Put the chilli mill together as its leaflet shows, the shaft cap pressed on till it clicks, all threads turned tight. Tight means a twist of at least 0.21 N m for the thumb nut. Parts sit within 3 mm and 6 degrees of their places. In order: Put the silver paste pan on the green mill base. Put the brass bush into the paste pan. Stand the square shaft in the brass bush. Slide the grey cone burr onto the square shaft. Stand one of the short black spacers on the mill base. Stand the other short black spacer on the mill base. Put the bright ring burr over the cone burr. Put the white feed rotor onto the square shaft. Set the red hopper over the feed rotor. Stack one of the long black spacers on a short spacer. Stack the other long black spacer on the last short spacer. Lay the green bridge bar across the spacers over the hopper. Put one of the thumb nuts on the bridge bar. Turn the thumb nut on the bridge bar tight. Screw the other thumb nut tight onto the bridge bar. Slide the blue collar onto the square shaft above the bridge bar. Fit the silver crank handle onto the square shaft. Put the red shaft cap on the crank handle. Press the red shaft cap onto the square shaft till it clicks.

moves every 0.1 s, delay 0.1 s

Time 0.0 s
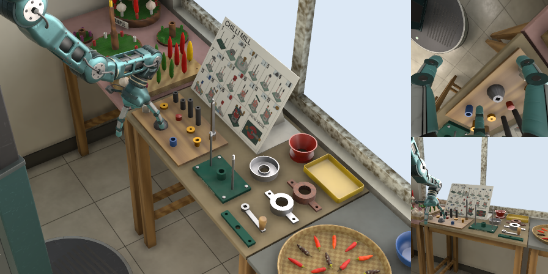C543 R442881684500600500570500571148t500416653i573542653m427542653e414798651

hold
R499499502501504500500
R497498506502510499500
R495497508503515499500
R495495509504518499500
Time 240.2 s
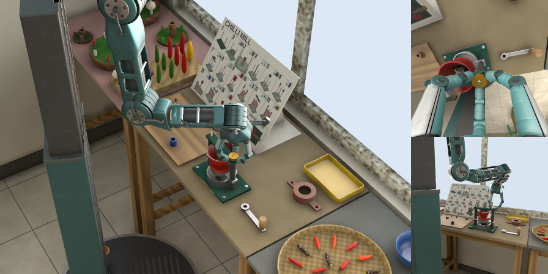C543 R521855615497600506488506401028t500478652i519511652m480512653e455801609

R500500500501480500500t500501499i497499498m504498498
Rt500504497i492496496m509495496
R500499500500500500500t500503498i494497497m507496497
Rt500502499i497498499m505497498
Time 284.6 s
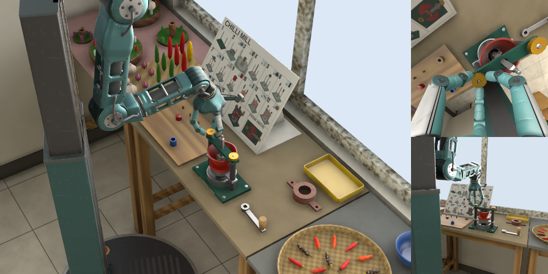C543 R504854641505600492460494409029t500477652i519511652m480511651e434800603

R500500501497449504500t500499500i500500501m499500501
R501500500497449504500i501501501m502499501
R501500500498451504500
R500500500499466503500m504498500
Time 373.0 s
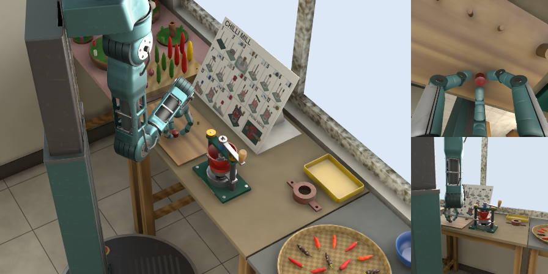C543 R474888679500600500544500410035t500474653i522513652m478513652e447834606

R501503499t500504500i499499501m502499501
Rt500506500i497498501m503498501
R500501500i496498500m504498500
Rt500506500i495497500m505497500
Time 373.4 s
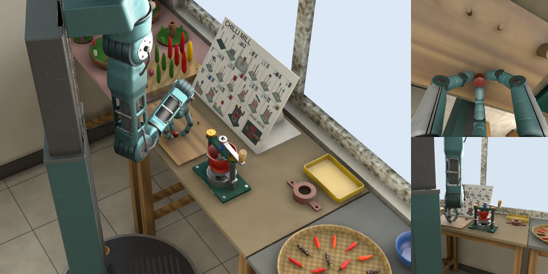C543 R474889678500600500544500410029t500478653i521512653m480512653e447834606

Rt500506500i495497500m505497500
Rt500506500i495497500m505497500
Rt500506500i495497500m505497500
Rt500503498i497498498m504498498
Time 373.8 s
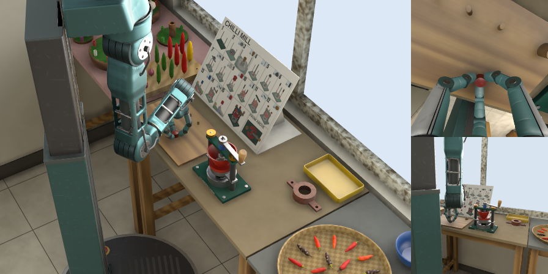C543 R474889678500600500544500410019t500484653i516509653m484509653e447834606

Rt500506496i492495495m509495495
Rt500510494i487492492m514492492
Rt500511494i486492492m514492492
hold
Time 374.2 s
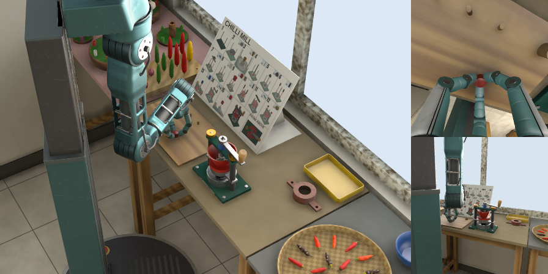C543 R474889678500600500544500410016t500485652i515509652m486508652e447834606

hold
Rt500510496
hold
hold
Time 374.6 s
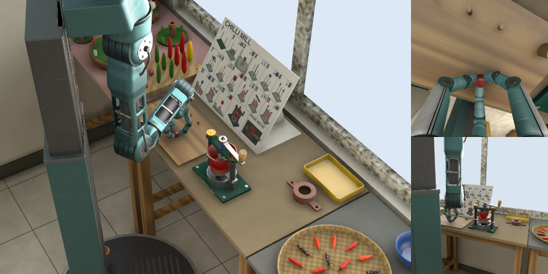C543 R474889678500600500544500410016t500485652i515509652m486508652e447834606

hold
hold
R500498500
R500493500e500494501
R500486500e500486500
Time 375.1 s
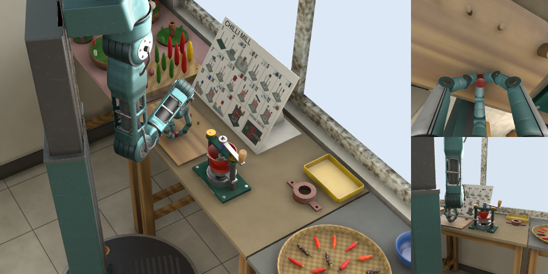C543 R474889678500600500544500410015t500485652i515509652m486508652e447834606

R500479500e500480501
R500475500e500479501
R500475500e500479501
R500477500e500479501
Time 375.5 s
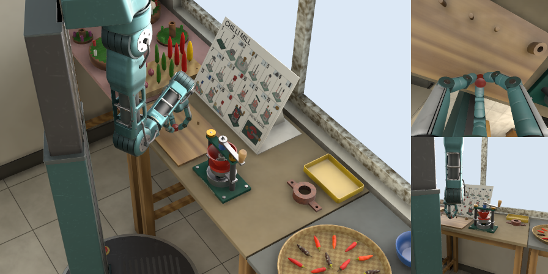C543 R474880678500600500544500410015t500485652i515509652m486508652e447827606

R500479500e500479500
R500480500e500479500
R500480500e500479500
R500479500e500479500
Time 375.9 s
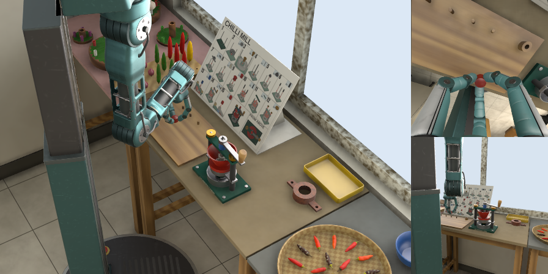C543 R474871678500600500544500410015t500485652i515509652m486508652e447818606

R500479500e500479500
R500480500e500479500
R500480500e500479500
R500481500e500479500
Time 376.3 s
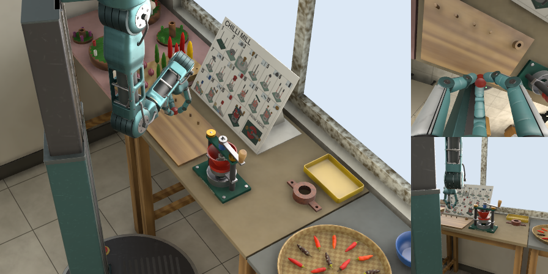C543 R474861678500600500544500410015t500485652i515509652m486508652e447807606

R500485500e500479500
R500492499e500486500
hold
hold
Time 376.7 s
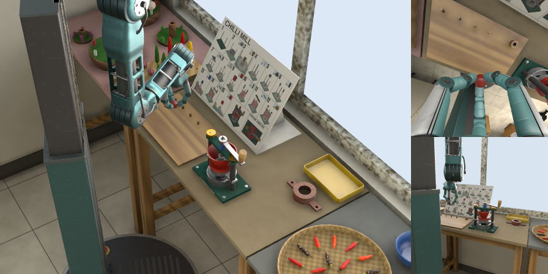C543 R474856678500600500544500410015t500485652i515509652m486508652e447801606

hold
hold
R507496491500501500500
R515492481500502500500
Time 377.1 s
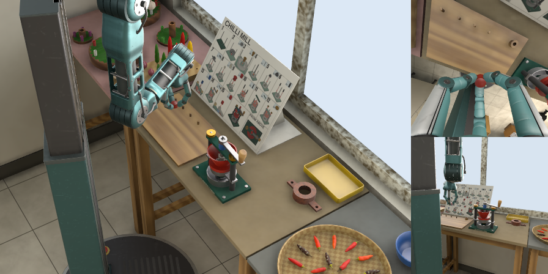C543 R474856678500600500544500410015t500485652i515509652m486508652e447802605

R523488471500503501500
R528485464500504501500
R530484461500505500500
R531484461500506499500
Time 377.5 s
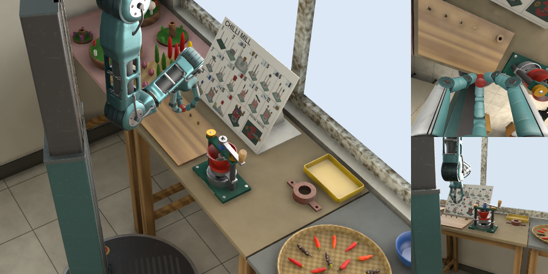C543 R483852667499600501540501408015t500485652i515509652m486508652e444801604

R531484461500506500500
R531484460499505500500
R532484460499506500500
R532485460499507500500
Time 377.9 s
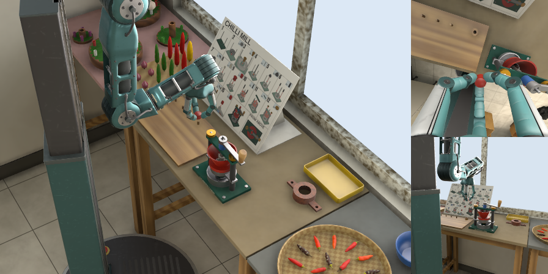C543 R495845651499600502532502405016t500485652i515509652m486508652e442801607

R532487460499509500500
R531490461499511500500
R525496469500514501500
R517501479500514501500
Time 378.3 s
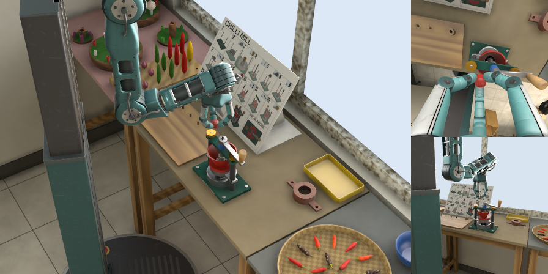C543 R508839634500600502520502402015t500485652i515509652m486508652e449802610

R508506490499510500500
R502509497499505500500
R500507500
hold
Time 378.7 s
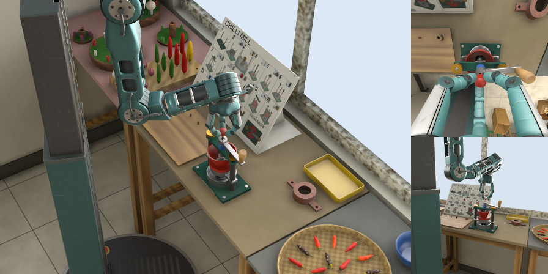C543 R513841628499600502505502400015t500485652i515509652m486508652e451802610

hold
hold
hold
hold
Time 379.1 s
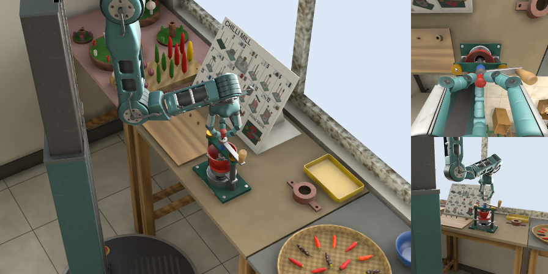C543 R513842628499600502505502400015t500485652i515509652m486508652e451802610

R500501500500501499500
R500501499
R500503499500500499500
R500504500
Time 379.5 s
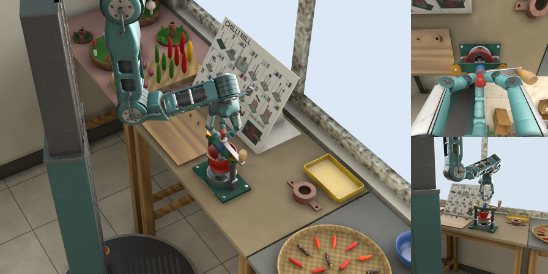C543 R513843628500600502504502400015t500485652i515509652m486508652e450802610

R500505500
R500505500
R500505500
R500505500t500510495i487491493m514494493
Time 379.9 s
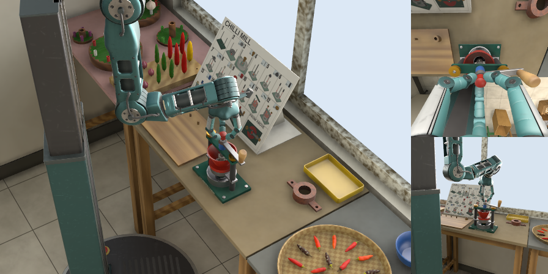C543 R513845628500600502505502400015t500485652i515509652m486508652e449802610

Ri487491493m514494493
R500502500i487491493m513494493
Ri487491493m513494493
Ri487491493m513494493
R501500500i487491493m513494493
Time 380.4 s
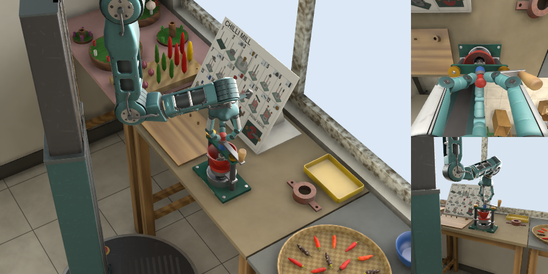C543 R513845628500600502505502400015t500486652i515509652m486508652e449802610

Ri487491493m513494493
Ri487491493m513494493
Ri487491493m513494493
R500500500i487491493m513494493
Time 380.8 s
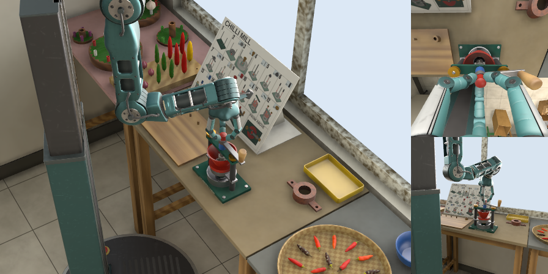C543 R513845628500600502505502400015t500486652i515509652m486508652e449802610

Ri487491493m513494493
Ri487491492m513494493
Ri487491492m513494493
Ri487492493m513495494
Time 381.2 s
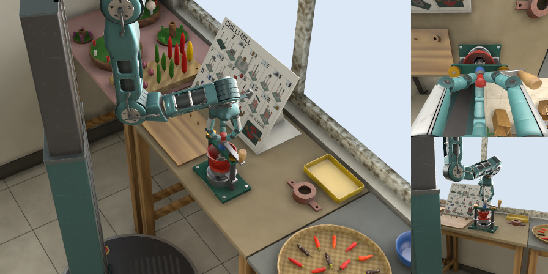C543 R513845628500600502505502400015t500486652i515509652m486508652e449802610

Rt500505498i494496497m506497497
Rt500499500i500500501m501500500
Ri501500500m499500500
Rt500498500i501501500m499501500
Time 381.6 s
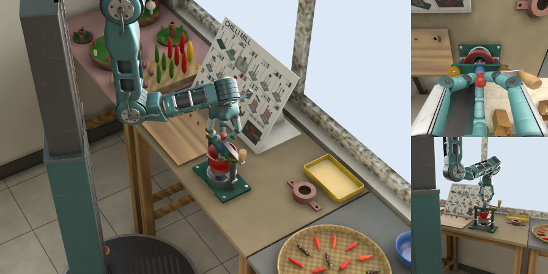C543 R513845628500600502505502400018t500484652i516509653m485509652e449802610

Rt500498500i502501500m498501500
Rt500497500i503501500m497502500
Rt500494500i504502500m495503500
Ri502501500m497502500
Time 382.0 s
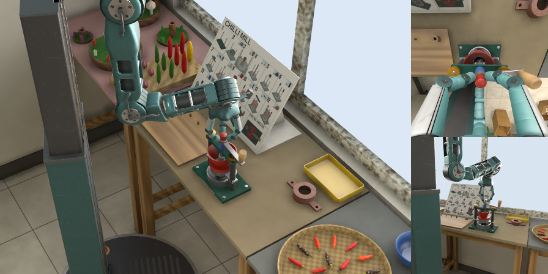C543 R513845628500600502505502400023t500482652i518511653m483510652e449802610

hold
hold
R500496500499500500500
R500489500498500500500i499499500
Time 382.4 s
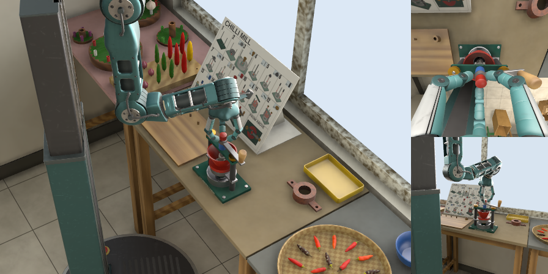C543 R513845628500600502505502400029t500477652i520512653m480511652e449802610

R500487500t500505500i495497500m504498500
R500489500
R499493500i495497499m504498500
R499495500t500505500i495497499m504498500
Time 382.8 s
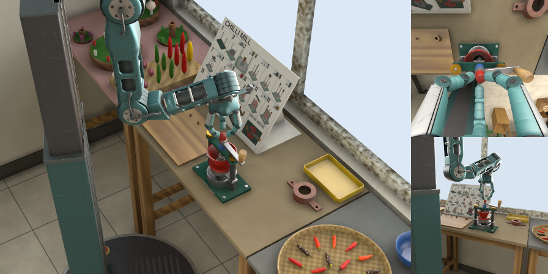C543 R513841628500600500505500400021t500481652i516509653m483510652e450802610

Rt500505500i495497500m504498500
Rm504498500
Rt500505500i496498500m504498500
Rt500505500i495497500m504498500
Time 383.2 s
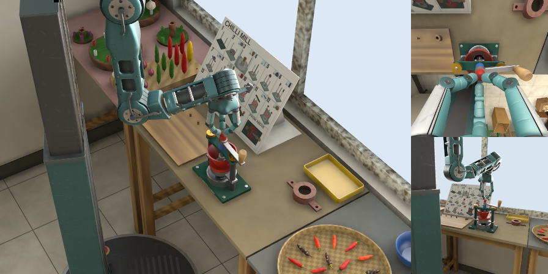C543 R513840628500600500505500400011t500487652i511507653m487507652e450802610

Rt500505500i495497500m504498500
Rt500505500i495497500m504497500
Rt500505500i496498500m504497500
R501501499m505497500
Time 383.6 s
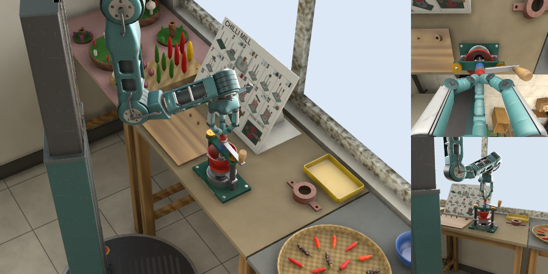C543 R513840628500600500505500400001t500492653i507504653m491505653e450802610

R502503498t500503499i496498498m503498499
R501504498t500506497i492495495m506496496
R500505498i492496496
R499507499
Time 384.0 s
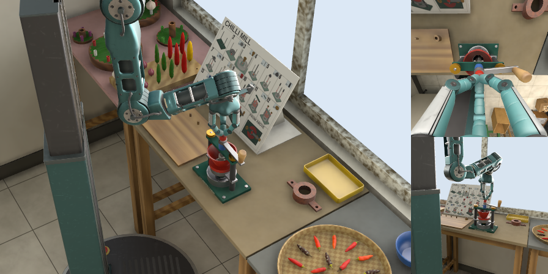C543 R513840627500600500505500400000t500493653i506504653m492504653e451802610

R498508500499500501500
R497510500499500502500
R497512501t500510495i488493493m511494494
R497514501i487493493
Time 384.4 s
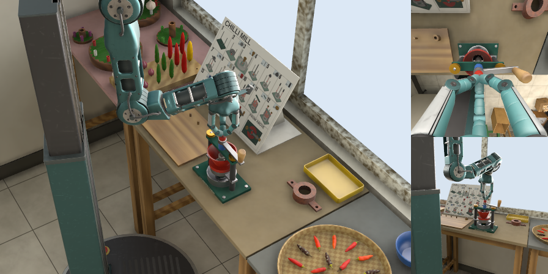C543 R513841627500600500505500400000t500493653i506504653m492504653e451802610

R497515500t500508496i490494495m509495495
R497516500m509495496
R497516501499500503500
R497513501
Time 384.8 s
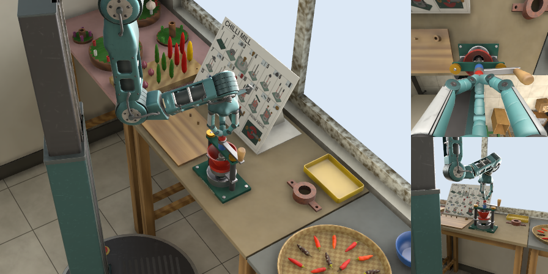C543 R513841628501600500505500400000t500493653i506503652m492504652e450802610

R498508501500500502500
R499506502
R498505502500500501500
R498504502
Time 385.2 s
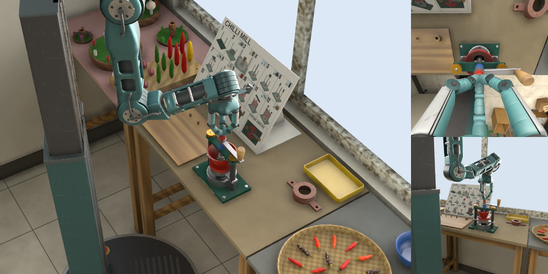C543 R513841628500600500505500400000t500493653i506503653m493504653e450802610

R499502501500500500500
R499499501
R499495501m509495495
R500495500t500509495i488493493m510494494
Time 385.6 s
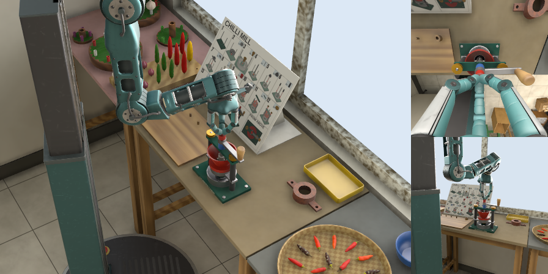C543 R512840629500600500505500400000t500493653i506503654m493504653e450802610

R501497500t500506497i492495495m506496496
R500499500t500505497i494496496m505497497
hold
hold
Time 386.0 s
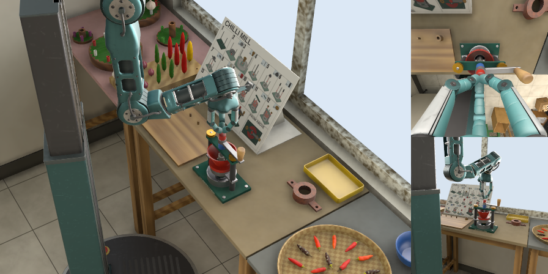C543 R512839629500600500505500400000t500493653i506504653m493504653e450802610

R498493502501500500500t500502498i497498497m503499497
R496481504503500500500t500491499i507504499m494504499
R490473510507500501500t500481500i516509500m485509500
R484472517511500501500t500480500i518511500m483510500
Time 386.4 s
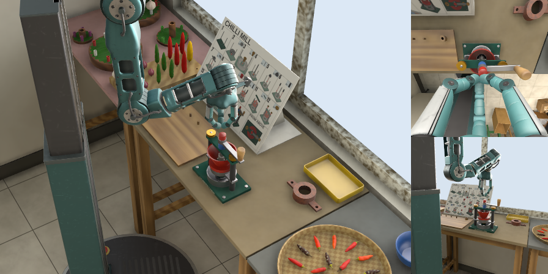C543 R511834630500600503505503400005t500488652i509505652m491505652e450802610

R481476519513500501500
R483480517512500501500
R487485513509500501500
R491490510506500501500t500501500i501500500
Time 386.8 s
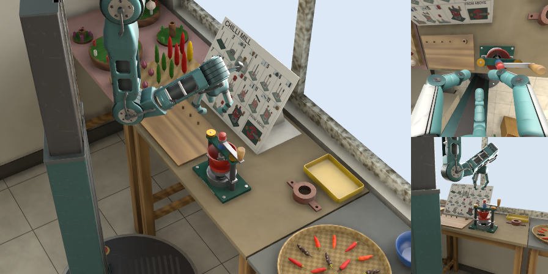C543 R504824638499598520505520402040t500471652i525514652m476514652e447802610

R496494506504500500500t500501500
hold
hold
hold
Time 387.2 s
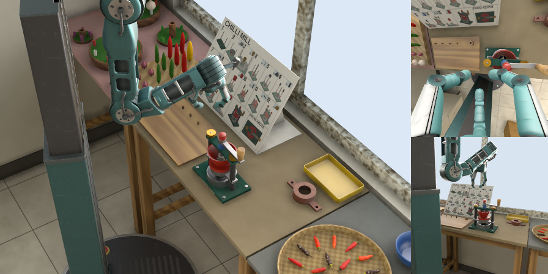C543 R502822640499597524505524403041t500472652i525514652m475514652e445802610

hold
hold
hold
hold
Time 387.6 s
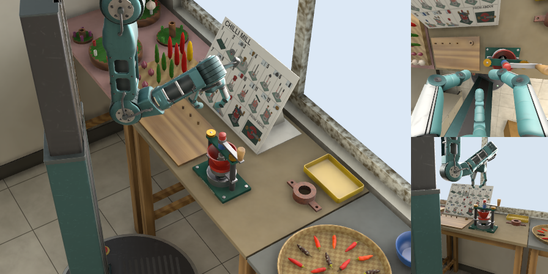C543 R502822640499597524505524403041t500472652i525514652m475514652e445802610

hold
hold
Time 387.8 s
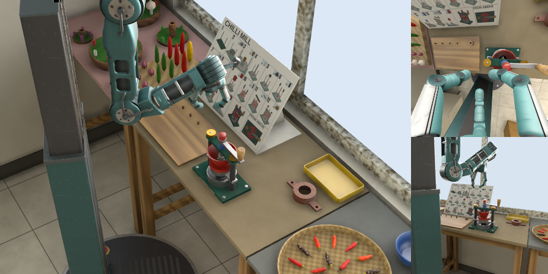C543 R502822640499597524505524403041t500472652i525514652m475514652e445802610

hold
hold
hold
hold
hold
R499500500
done
